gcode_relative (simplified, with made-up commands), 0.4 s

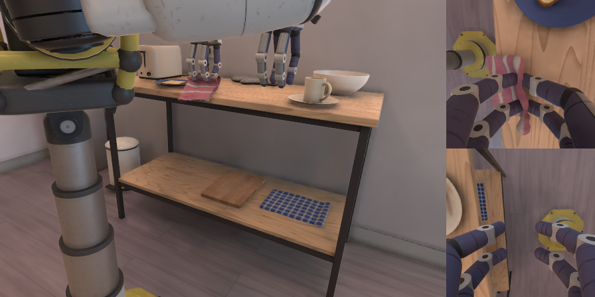R 631 -54 1020, 0 -1 -100, -85 -53 0, 56, tips 30 -41 235, 29 41 234, -29 41 235, -29 -41 234. L 577 415 967, -13 -9 -99, 84 52 -16, 0, tips 29 9 234, 29 -17 234, -29 -4 232, -29 21 233. Camera 6 -818 1140, 45 82 -36, 88 -48 3

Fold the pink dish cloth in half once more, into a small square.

T2 G91 G1 X44.9 Y28.0 Z-22.0 A-5.4 B8.1 C-0.5 S0.0
